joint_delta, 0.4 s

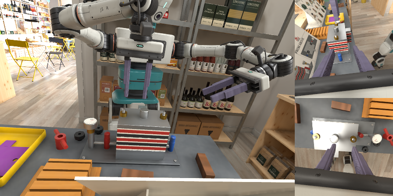R joints 104 25 -85 78 100 -103 -110, 514 -129 1083, 0 0 -100, -26 -97 0, 48. L joints 103 42 -109 61 -16 81 -90, 542 140 1095, -15 -85 -50, -98 18 0, 56. Torso joints 370. Base. Camera 955 -232 1265, -87 29 -39, 26 96 12

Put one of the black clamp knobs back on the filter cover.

R497675516698524490537500 L500500500501500499500500 B500500500
